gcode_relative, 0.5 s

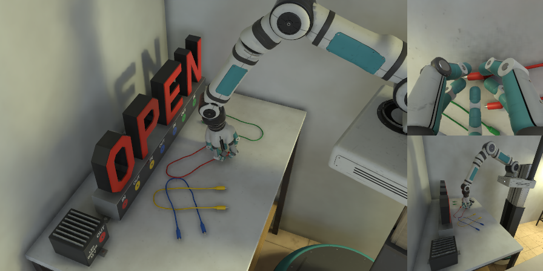R 549 110 25, -11 -23 -97, 99 -14 -8, 28, tips 0 -22 147, 21 -7 146, 13 18 146, -13 18 146, -21 -7 147. Base. Camera -34 977 1117, 44 -56 -70, -78 -62 0

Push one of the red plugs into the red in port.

G91 G1 X0.2 Y0.0 Z-3.8
